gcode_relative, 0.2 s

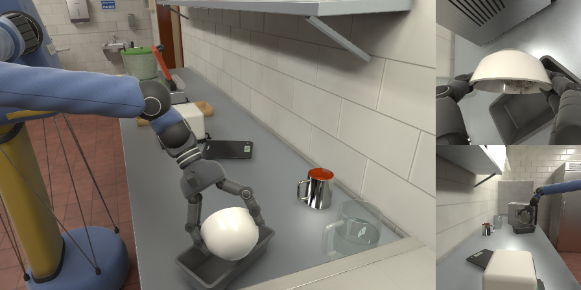R 588 -1054 156, 31 -59 -75, -82 22 -52, 114, tips 0 -66 177, 15 66 178, -15 74 178. Camera 401 -1579 639, 27 86 -43, 95 -31 -4

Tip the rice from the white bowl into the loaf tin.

G91 G1 X1.4 Y5.4 Z1.7 A-4.8 B0.6 C0.0 S98.6
M100 (thumb) 0.0 1.5 -0.1
M100 (middle) 0.0 -0.9 0.2
